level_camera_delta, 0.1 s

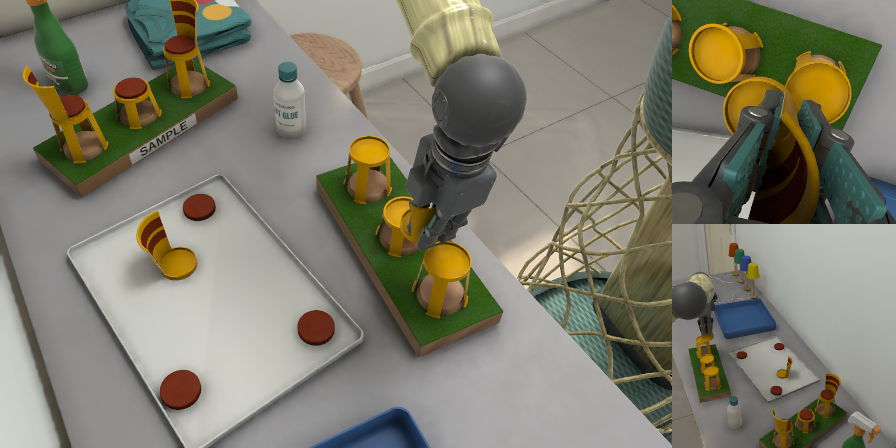R 124 617 512, -6 99 14, 42 15 -89, 14. Base. Camera 797, 0 77 64, 100 0 0

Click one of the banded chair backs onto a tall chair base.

R519508485500500500498 B500500500
